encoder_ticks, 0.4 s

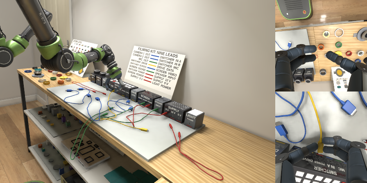R joints -22 21 74 -40 -90 -99, 592 -88 54, -1 0 -100, -48 88 0, 9, tips 0 -15 129, 12 11 131, -12 10 131. L joints 16 -3 138 -38 -109 -137, 371 370 230, 0 0 -100, 18 98 0, 20, tips 0 19 130, 12 -18 131, -12 -18 131. Torso joints 727. Base. Camera -92 -966 447, 67 66 -33, 72 -69 7
1795,2290,2894,1596,1020,927,9,0,-15,129,12,11,131,-12,10,131,2230,2010,3614,1619,803,488,20,0,19,130,12,-18,131,-12,-18,131,727,0,0,2048

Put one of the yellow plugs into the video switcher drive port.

1798,2301,2868,1589,1005,978,5,0,-13,129,12,9,129,-12,9,130,2230,2010,3613,1619,803,488,21,0,20,129,12,-18,130,-12,-18,130,727,0,0,2048
